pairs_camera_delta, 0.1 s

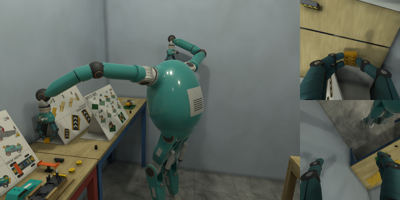R 193 -326 1984, -2 97 25, -65 17 -74, 126, tips 0 -75 146, 12 74 147, -12 74 147. L -554 203 1154, -2 97 25, -100 -2 1, 26, tips 0 22 145, 12 -21 146, -12 -20 147. Base. Camera 568, 2 -97 -26

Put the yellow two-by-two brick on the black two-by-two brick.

R: position x=+1 y=+0 z=+0 | L: position x=+16 y=-33 z=-11 rotation rx=+0.1 ry=+0.2 rz=+0.1 grip=-15 thumb thumb_x=+0 thumb_y=-18 thumb_z=-7 index index_x=+0 index_y=+14 index_z=-4 middle middle_x=+0 middle_y=+15 middle_z=-5 | base forward=+0 left=+0 turn_left=+0.0
